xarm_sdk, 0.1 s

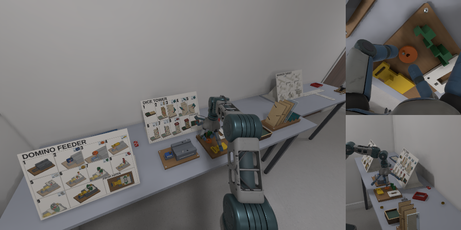R 677 138 70, 0 0 -100, 64 -77 0, 32, tips 0 -25 157, 124 0 138, 0 26 157, -124 0 138. Base. Camera 24 188 689, 78 23 -58, 29 -96 0
arm.set_servo_cartesian([676.6, 138.1, 69.8, -180.0, 0.0, 39.7])
arm.set_gripper_position(169)
arm.move_thumb(0.0, -25.3, 157.0)
arm.move_index(123.7, 0.0, 137.8)
arm.move_middle(0.0, 25.6, 157.2)
arm.move_ring(-123.8, 0.0, 138.3)
base.move(0.0, 0.0, 0.0)

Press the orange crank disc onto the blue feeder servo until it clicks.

arm.set_servo_cartesian([677.7, 141.6, 63.7, -180.0, 0.0, 36.7])
arm.set_gripper_position(76)
arm.move_thumb(0.0, -16.3, 153.0)
arm.move_index(121.7, 0.0, 139.8)
arm.move_middle(0.0, 9.6, 150.2)
arm.move_ring(-120.8, 0.0, 140.3)
